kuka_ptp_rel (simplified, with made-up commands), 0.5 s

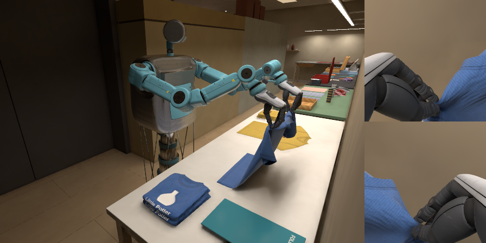R joints 72 3 -31 59 15 -81 25, 691 -119 1119, 9 0 -100, 100 0 9, 0, tips 15 35 124, 22 49 125, 3 46 124. L joints 71 2 -24 61 12 -82 20, 691 140 1120, 9 1 -100, -100 0 -9, 0, tips 16 -36 125, 22 -49 125, 5 -45 124. Torso joints 380. Base. Camera 900 -929 1413, -60 72 -34, 77 64 -1

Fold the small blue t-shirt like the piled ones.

R: PTP_REL {A1 1.31, A2 0.03, A3 0.39, A4 0.36, A5 -0.03, A6 -0.15, A7 -0.03}
L: PTP_REL {A1 1.46, A2 -0.05, A3 0.31, A4 0.12, A5 -0.04, A6 -0.17, A7 -0.10}
